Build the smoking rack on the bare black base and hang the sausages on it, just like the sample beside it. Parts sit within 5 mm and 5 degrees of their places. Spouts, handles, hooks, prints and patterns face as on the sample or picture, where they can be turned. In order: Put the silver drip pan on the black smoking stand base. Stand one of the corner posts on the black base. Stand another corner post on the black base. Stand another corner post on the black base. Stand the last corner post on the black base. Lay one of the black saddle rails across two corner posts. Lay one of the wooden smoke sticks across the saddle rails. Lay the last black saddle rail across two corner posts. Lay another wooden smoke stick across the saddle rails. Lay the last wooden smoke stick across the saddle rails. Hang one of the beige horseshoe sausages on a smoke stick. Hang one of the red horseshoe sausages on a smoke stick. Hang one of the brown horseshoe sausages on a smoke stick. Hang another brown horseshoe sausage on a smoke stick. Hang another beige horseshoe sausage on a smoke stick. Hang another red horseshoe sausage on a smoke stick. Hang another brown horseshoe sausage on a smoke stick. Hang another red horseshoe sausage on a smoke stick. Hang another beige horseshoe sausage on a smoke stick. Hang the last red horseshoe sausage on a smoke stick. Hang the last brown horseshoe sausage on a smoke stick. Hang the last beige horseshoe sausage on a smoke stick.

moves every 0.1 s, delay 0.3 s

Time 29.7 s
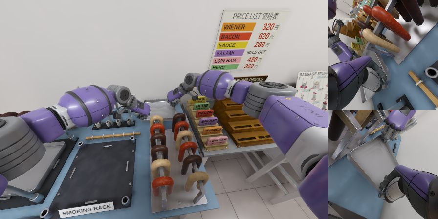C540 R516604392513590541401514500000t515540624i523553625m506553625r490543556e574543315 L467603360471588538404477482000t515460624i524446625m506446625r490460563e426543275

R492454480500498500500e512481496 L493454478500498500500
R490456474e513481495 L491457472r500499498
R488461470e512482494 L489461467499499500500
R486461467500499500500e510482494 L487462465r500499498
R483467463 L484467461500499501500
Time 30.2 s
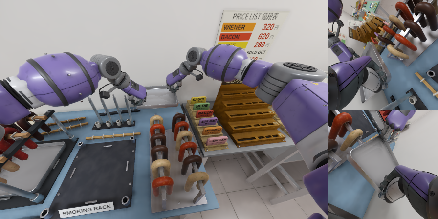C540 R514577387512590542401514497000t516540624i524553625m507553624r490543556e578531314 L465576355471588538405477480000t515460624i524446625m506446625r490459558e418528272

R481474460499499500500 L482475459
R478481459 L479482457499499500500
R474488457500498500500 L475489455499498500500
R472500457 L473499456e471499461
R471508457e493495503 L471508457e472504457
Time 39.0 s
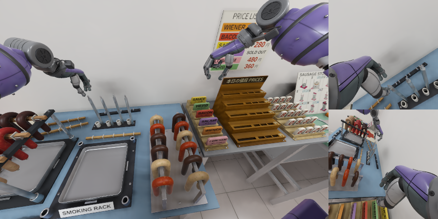C540 R554547364500600500408500538030t515524624i524570625m507569625r490540566e606525295 L406566363499600505514505401028t515474624i524431625m507432626r490460566e406525262

L500518501
L500524500
L500530500
L500532500
L500528500
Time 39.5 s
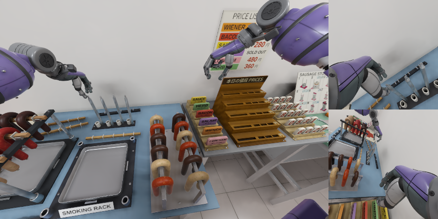C540 R554547364500600500408500539030t515524624i524570625m507569625r490540566e606525295 L406570363499600505514505401028t515474624i524431625m507432626r490460566e405527262

L500524500
L500514500
hold
hold
hold
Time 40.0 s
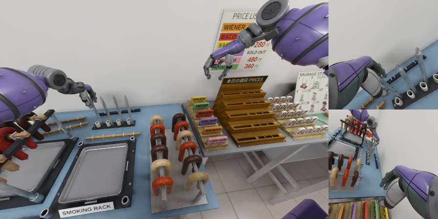C540 R554547364500600500408500539030t515524624i524570625m507569625r490540566e606525294 L406584363499600505514505401028t515474624i524431625m507432626r490460566e405535262

Lt500495500i500505500m500506500
hold
Lt500495500i500505500m500506500
Lt500495500i500506500m500506500
Lt500496500i500505500m500506500
Lt500495500i500506500m500506500
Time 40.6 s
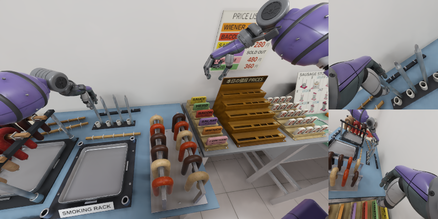C540 R554547364500600500408500539030t515524624i524570625m507569625r490540566e606525295 L406586363499600505514505401020t515471625i524435626m507436626r490460566e405535262

Lt500495500i500506500m500506500
Lt499500500i500506500m500501500
Lm500500499
Lt500491497i499503498m499505497r500500499
Lt502483495i498504498m499508497r500500497
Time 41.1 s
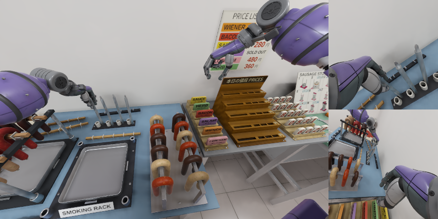C540 R554547364500600500408500539030t515524624i524570625m507569625r490540566e606525295 L406586363499600505514505401008t515466625i524443626m507443626r490460566e405535262

Li498504498m499508497
L500494500i498506498r500500497
L500485500t501487496r500500497
L500476500e499485499
L500472500r500500497
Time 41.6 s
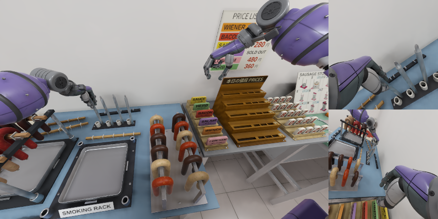C540 R554547364500600500408500539030t515524624i524570625m507569625r490540566e606525295 L406586363499600505514505401005t515465624i524445626m506444626r490460564e405535262

L499473494500502500500t501485495i499508497m500508496
L497477485500505500500t501483494m500509496r500499497
L493483474500507500500t501481493i498509496m500510495
L491492463500509500500r500499498
L489498455500511500500r500499498
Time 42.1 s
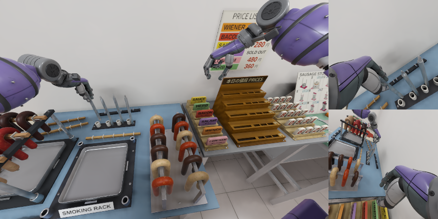C540 R554547364500600500408500538030t515524624i524570625m507569625r490540566e606525294 L406575362499600505512505401005t515464625i524444626m506444626r490460559e404529261

L488501450500513499500e470502452
Re499497499 L489501452500513499500
L490501456500512499500
L492502465500509499500
L494506473499507500500
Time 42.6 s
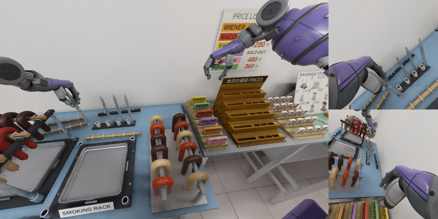C540 R554547364500600500408500538030t515524624i524570625m507569625r490540566e606525294 L401570342500600506495506400004t515464624i524445625m507444626r490458556e390528242

L496506484499505500500
L498511493
L500511498
L500505500
hold
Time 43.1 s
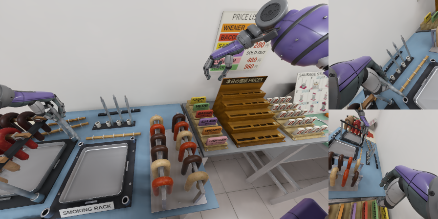C540 R554548364500600500408500538030t515524624i524570625m507569625r490540566e606525295 L397573325501600506479506402004t515464624i524445625m507444626r490458556e384531226

L500500500
hold
L500501500
L500502500501500502500
L500503499501500503500
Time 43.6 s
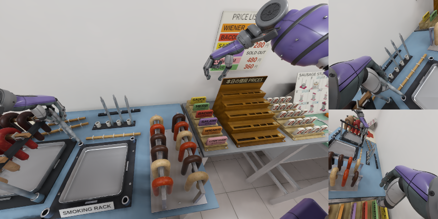C540 R554548364500600500408500539030t515524624i524570625m507569625r490540566e606525294 L397576325501600505479505402004t515464624i524445625m507444626r490458556e383532225

L500502499501500503500
L500503500
L500504500
L500505500
L500504500
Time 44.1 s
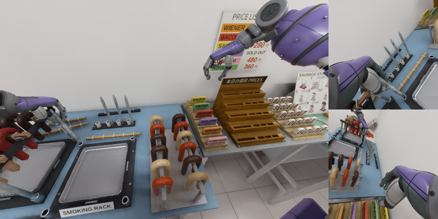C540 R554548364500600500408500539030t515524624i524570625m507569625r490540566e606525294 L397577325498600506479506402004t515464624i524445625m507444626r490458556e383532225

L500505500
L500505500
L500505500
L500505500
L500505500
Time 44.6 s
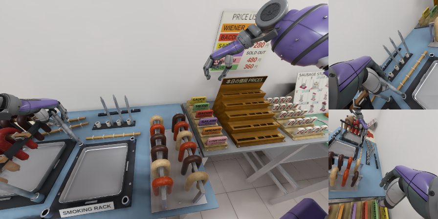C540 R554548364500600500408500539030t515524624i524570625m507569625r490540566e606525294 L397579325498600507479506402004t515464624i524445625m507444626r490458556e383533225

L500505500
L500505500
L500505500
L500504500
L500505500
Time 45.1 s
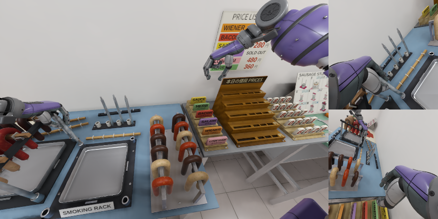C540 R554548364500600500408500539030t515524624i524570625m507569625r490540566e606525294 L397582325498600506479506402004t515464624i524445625m507444626r490458556e383534225

L500505500
L500505500
L500505500
L500505500
L500503500
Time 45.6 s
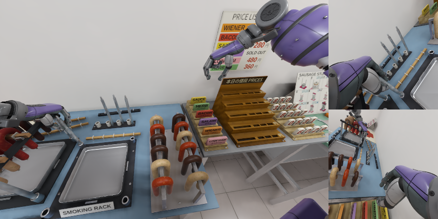C540 R554548364500600500408500539030t515524624i524570625m507569625r490540566e606525294 L397585325498600507479506402004t515464624i524445625m507444626r490458556e383535225

hold
hold
L500500500t501486495i499506498m499508496r500499500
Lt500495499i500502500m500503499
Lt500501500i500499500m500499500r500501500
Lt500501500i499499500m500499500r500501500
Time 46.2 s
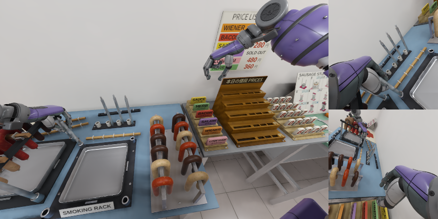C540 R554548364500600500408500539030t515524624i524570625m507569625r490540566e606525294 L397587325498600507479506402004t515464624i524445625m507444626r490458556e383536225

Lt500502500i499498500m500498500
Lt500502500i500498500m500498500
Lt500505499i500494499m500493499r500500502
Lt500509499i500489499m500489499r500501505
Lt500507500i500491500r500501505
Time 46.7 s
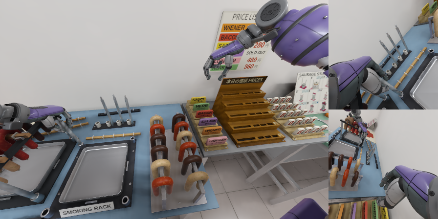C540 R554548364500600500408500539030t515524624i524570625m507569625r490540566e606525294 L397587325498600507479506402010t515467625i524442626m507442626r490458556e383536225

Lt500504500m500495500r500501506
Lr500501505
hold
L500497500m499500500r500500502
L500484500
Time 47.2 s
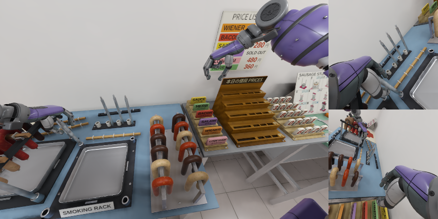C540 R554548364500600500408500539030t515524624i524570625m507569625r490540566e606525294 L397587325498600507479506402028t515475624i524432625m507431625r490459563e383536225

L500469500r500500501
L501457500
L503455502
L513461514500496500500e505481517
L525473526499493499500
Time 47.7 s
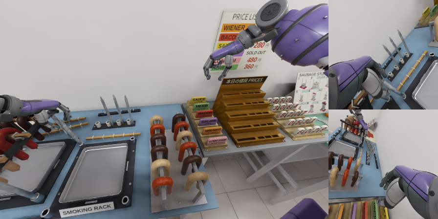C540 R554548364500600500408500539030t515524624i524570625m507569625r490540566e606525294 L397578325498600507479506402028t515475624i524432625m506431625r490460566e383534225

L535484535499491499500
L538492539499490499500
L538497540500490500500
L538500541500491500500e529492545
L538502541500491499500e533493544
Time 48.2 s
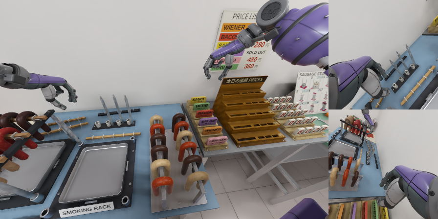C540 R554547364500600500408500539030t515524624i524570625m507569625r490540566e606525294 L409562336498600505489505401028t515475624i524432625m506431625r490460566e387525236

L539501541501490499500e537495543
L536503537501491500500e537497536
L532504533501492500500
L520509522500495500500
L509513510
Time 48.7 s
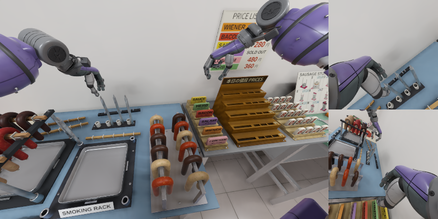C540 R554547364500600500408500539030t515524624i524570625m507569625r490540566e606525294 L429562358499600504507504400028t515475624i524432625m506431625r490460566e403522259

L501510503501499500500
hold
hold
hold
hold
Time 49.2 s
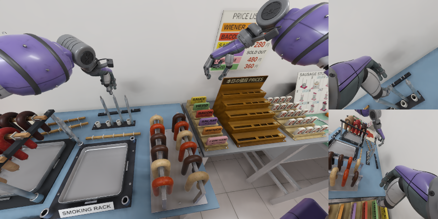C540 R554547364500600500408500538030t515524624i524570625m507569625r490540566e606524294 L436566366499600505514505401028t515475624i524432625m506431625r490460566e415523269

hold
hold
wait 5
L500505500500501499500
L499511500
L499519500499500499500
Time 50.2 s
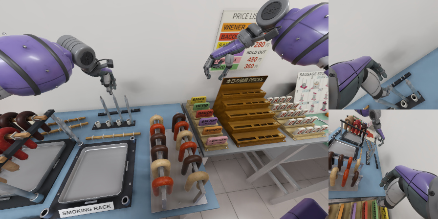C540 R554547364500600500408500539030t515524624i524570625m507569625r490540566e606525294 L436566366499600505514505401028t515475624i524432625m506431625r490460566e414523269

L500524500
L500529500
L500530500
L500529500e500511500
L500524500
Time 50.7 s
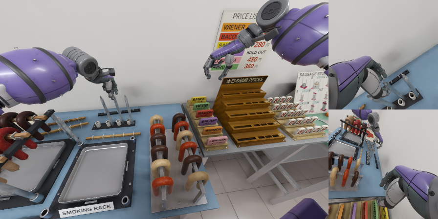C540 R554547364500600500408500539030t515524624i524570625m507569625r490540566e606525294 L436574366500600504513504401028t515475624i524432625m506431625r490460566e414527269

L500513500
hold
hold
hold
Lt500496500i500505500m500505500
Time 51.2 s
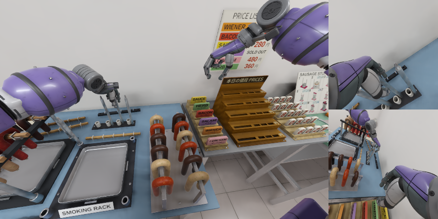C540 R554547364500600500408500539030t515524624i524570625m507569625r490540566e606524294 L436586366500600504513504401028t515475624i524432625m506431625r490460566e414533269

hold
Lt500496500i500505500m500505500
Lt500496500i500505500m500505500
Li500505500m500505500
Lt500497500i500506500m500505500
Lt499496500i500506500m500505500
Li500506500m500505500
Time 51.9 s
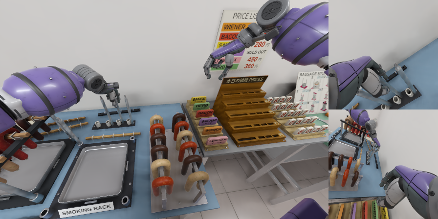C540 R554547364500600500408500538030t515524624i524570625m507569625r490540566e606524294 L436586366500600504513504401018t515470624i524438626m506437625r490460566e414533269

Lt500496500i499506500m500505500
Lt501497499i499502499m500502499
Lt501489497i498504498m500504497r500500498
Lt502483494i498506497m500507496r500500497
L500495500t501485495m500506497
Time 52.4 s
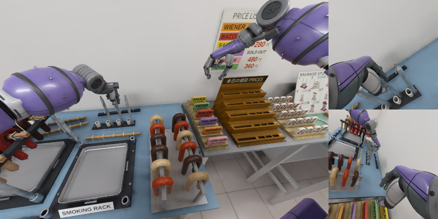C540 R554547364500600500408500539030t515524624i524570625m507569625r490540566e606524294 L436586366500600504513504401007t515467625i524446626m506444626r490460566e414533269

L500485500t501489496i499505497m500505497r500500497
L500476500r500500497
L500471500
L503472494500498500500t501488496i499506498m499507497r500500497
L507474485500495500500t501486496i498507498m499508497
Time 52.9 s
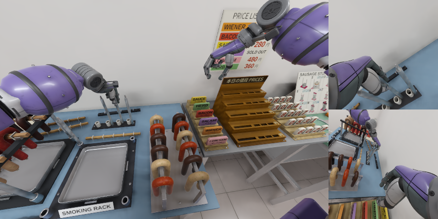C540 R554547364500600500408500539030t515524624i524570625m507569625r490540566e606524294 L436584366500600504513504401005t515465624i524446625m506444625r490460563e414532269

L513481474500492500500t501485495i498508497m499508496r500499497e487482488
L519488466500490500500m500508496
L524495461500489500500
L529501458500488500500r500499499
L531504459499488500500e500494499
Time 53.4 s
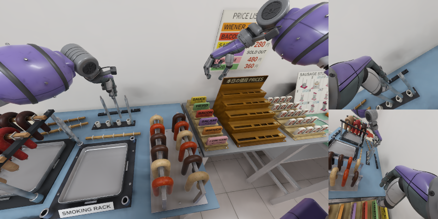C540 R554547364500600500408500538030t515524624i524570625m507569625r490540566e606524294 L439570360500600505520505402005t516465624i524446625m506444625r490460558e410524266

L529505464499489500500e505493503
L525505471499491500500r499499499
L518506478499493500500
L512509486499496500500
L505511494
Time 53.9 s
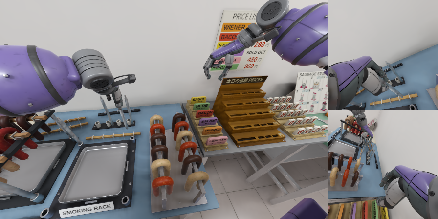C540 R554547364500600500408500539030t515524624i524570625m507569625r490540566e606525295 L454571340499600505540505409004t515465624i524446625m506444625r490458557e408520264

L501511499
hold
hold
hold
hold
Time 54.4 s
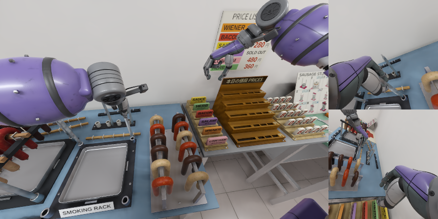C540 R554548364500600500408500539030t515524624i524570625m507569625r490540566e606525294 L459575333498600505546505412004t515465624i524446625m506444625r489457556e409522265

L501501500500500501500
L501503500
L501503500499500502500
L501502501t500485494i498506498
L501503501
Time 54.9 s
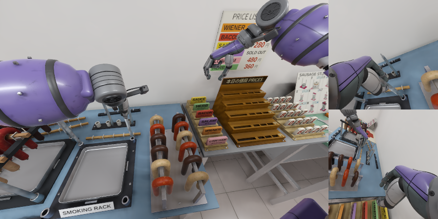C540 R554548364500600500408500539030t515524624i524570625m507569625r490540566e606525294 L459576333497600504546505411004t515465624i524446625m506444625r489457556e410523266

L500505500
L500506500
L500506500
L500506500
L500505500
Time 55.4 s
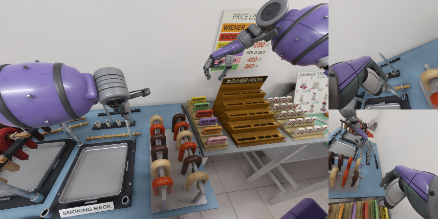C540 R554548364500600500408500539030t515524624i524570625m507569625r490540566e606525294 L460578333496600503546505411005t515464623i523446625m506444625r489457556e411523266

L500506499
L500500499
hold
hold
hold
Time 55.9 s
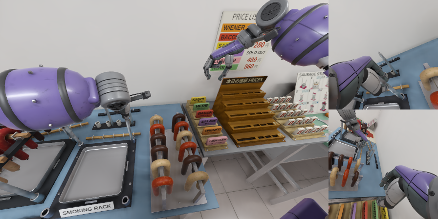C540 R554548364500600500408500539030t515524624i524570625m507569625r490540566e606525295 L460580334496600504546505411004t515464623i523446625m506443625r489457556e411525267

L500500500
hold
L500499500
L500496500
L500495500
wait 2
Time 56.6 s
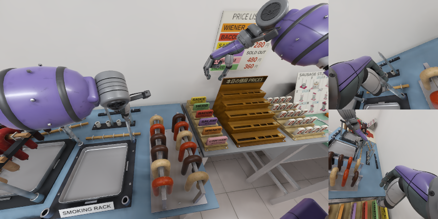C540 R554548364500600500408500539030t515524624i524570625m507569625r490540566e606525294 L460579333496600503546505411004t515464623i523446625m506443625r489457556e411525267

hold
L500500500501500500500
L500500499502500501500
L500501499503500501500t500486495i499507497m499510495
L500500500503499500500
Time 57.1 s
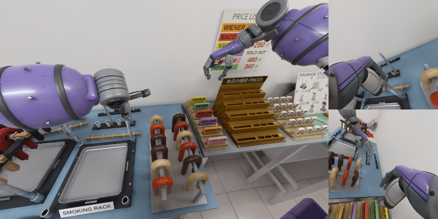C540 R554548364500600500408500539030t515524624i524570625m507569625r490540566e606525294 L460578333496600504546505411004t515464623i523446625m506443625r489457556e411524266

L500502500502500500500
L500503500
L500505499500500500500
L500505500
L500505500
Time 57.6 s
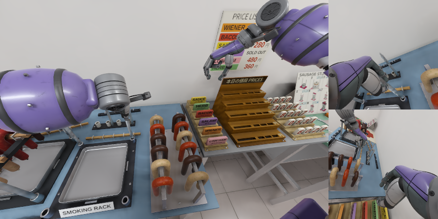C540 R554548364500600500408500539030t515524624i524570625m507569625r490540566e606525294 L460579333495600508546509412004t515464623i524446625m506444625r489457556e410525266

L500505500
L500505500
L500505500
L500505500
L500505500
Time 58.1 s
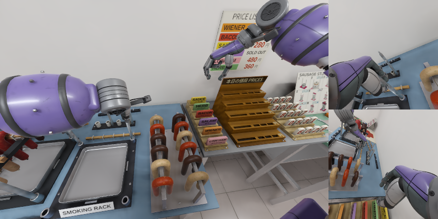C540 R554548364500600500408500539030t515524624i524570625m507569625r490540566e606525294 L460582333495600508546509412004t515464623i524446625m506444625r489457556e410526266

L500505500
L500505500
L500505500
L500505500
L500504500
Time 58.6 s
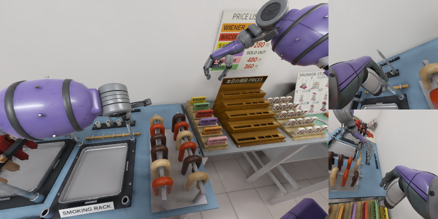C540 R554548364500600500408500539030t515524624i524570625m507569625r490540566e606525294 L460585333495600508546509412004t515464623i524446625m506444625r489457556e410528266

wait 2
L500500500
hold
Lt500493498i499503499m500505498
Lt500501500i500501500m500501500
Li500499500m500499500
Lt500501500i500498500m500498500
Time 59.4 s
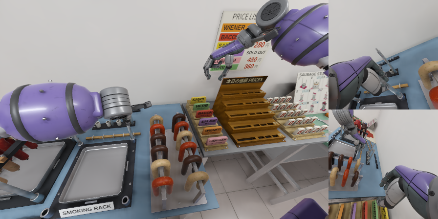C540 R554548364500600500408500539030t515524624i524570625m507569625r490540566e606525294 L459587333495600508546509412004t515464623i524446625m506444625r489457556e410530267

Lt500501500i500497500m500498500
Lt500502500i500497500m500497500
Lt500509500i500489500m500490499r500501504
Li500489500m500491500r500501505
Lt500505501r501501505
Lr501501505
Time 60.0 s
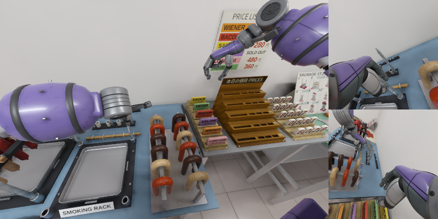C540 R554548364500600500408500539030t515524624i524570625m507569625r490540566e606525294 L459587333495600508546509412010t515467624i524443625m506440625r489457556e410530267

L500493500r500501505e499492499
L500480500i499500500r500501504
L500466500
L500456500
L495457504500502500500e497476494
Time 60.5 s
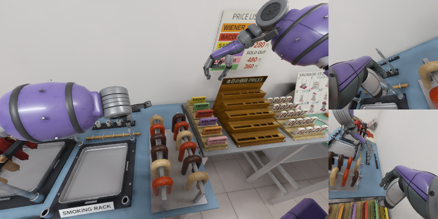C540 R554548364500600500408500539030t515524624i524570625m507569625r490540566e606525294 L459586333495600508546509412028t515475624i524432625m506432625r490459563e410528266

L485464512500505500500
L473475520499507500500
L465489527499509499500
L461497531499510499500
L460500531499510500500
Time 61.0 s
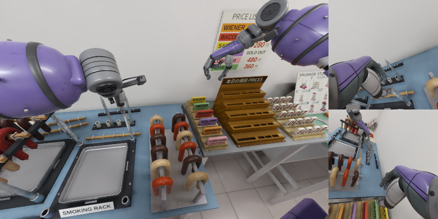C540 R554548364500600500408500538030t515524624i524570625m507569625r490540566e606525295 L457565336496600508543509410027t515474625i523432625m506432625r490460566e408518264

L460500531500510500500e496504497
L460500532500510499500
L463500530500510499500
L468503526500509500500
L477507518500506501500
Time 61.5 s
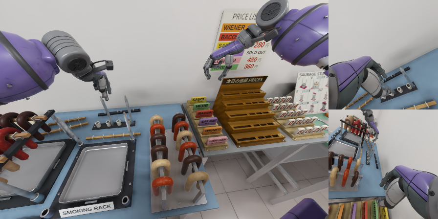C540 R554548364500600500408500539030t515524624i524570625m507569625r490540566e606525294 L436563351498600506527506404027t515474625i523432625m506432625r490460566e404520260

L488511509
L496511503500501500500
L500506501
hold
hold
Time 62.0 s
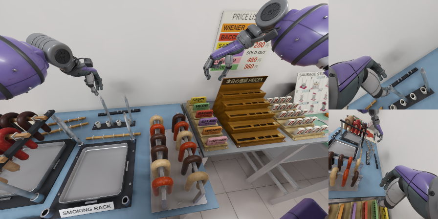C540 R554548364500600500408500539030t515524624i524570625m507569625r490540566e606525294 L422564362499600505514505401027t515474625i523432625m506432625r490460566e407524263

hold
L499505499
L499511499
L500519500
L500525500
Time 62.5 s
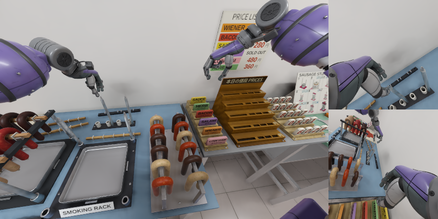C540 R554548364500600500408500539030t515524624i524570625m507569625r490540566e606525294 L422567363499600505514505401027t515474625i523432625m506432625r490460566e407525263

L500530500e499511500
L499531500
L500527500
L500524500
L500514500
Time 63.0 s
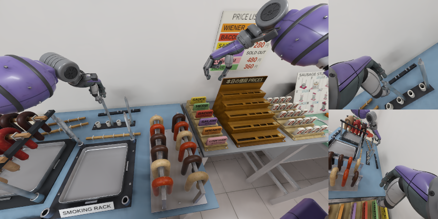C540 R554548364500600500408500538030t515524624i524570625m507569625r490540566e606525294 L422576362499600505514505401027t515474625i523432625m506432625r490460566e406530263

hold
hold
L500500500t500496500i500502500m501503500
Lt500494500i500504500m501505500
Li500504500m500505500
Lt500495500i500504500m500505500
